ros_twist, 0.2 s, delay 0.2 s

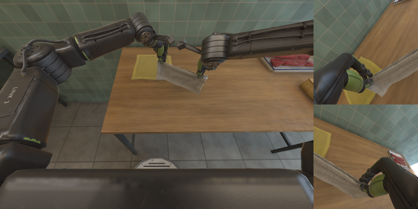R 498 -200 176, 10 -2 -100, 86 -50 9, 1, tips 13 33 125, 24 48 125, 6 51 125, -10 43 56, -22 42 51. L 599 -31 174, 5 -8 -100, -86 51 -8, 1, tips 18 -33 125, 25 -49 125, 6 -49 125, -10 -43 56, -22 -42 51. Base. Head 0 57. Camera 94 -1 541, 54 0 -84, 0 -100 0

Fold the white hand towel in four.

right_twist: {linear: {x: 0.025, y: -0.038, z: -0.003}, angular: {x: -0.03, y: -0.04, z: -0.19}}
right_gripper: {position: 0.000}
right_thumb: {thumb_x: 0.000, thumb_y: 0.000, thumb_z: 0.000}
right_index: {index_x: 0.000, index_y: 0.000, index_z: 0.000}
right_middle: {middle_x: 0.000, middle_y: 0.000, middle_z: 0.000}
right_ring: {ring_x: 0.000, ring_y: 0.000, ring_z: 0.000}
right_little: {little_x: 0.000, little_y: 0.000, little_z: 0.000}
left_twist: {linear: {x: 0.062, y: -0.062, z: -0.002}, angular: {x: 0.01, y: -0.04, z: -0.20}}
left_gripper: {position: 0.000}
left_thumb: {thumb_x: 0.000, thumb_y: 0.000, thumb_z: 0.000}
left_index: {index_x: 0.000, index_y: 0.000, index_z: 0.000}
left_middle: {middle_x: 0.000, middle_y: 0.000, middle_z: 0.000}
left_ring: {ring_x: 0.000, ring_y: 0.000, ring_z: 0.000}
left_little: {little_x: 0.000, little_y: 0.000, little_z: 0.000}
cmd_vel: {linear: {x: 0.000, y: 0.000}, angular: {z: 0.00}}
head: {pan: 0.00, tilt: 0.00}
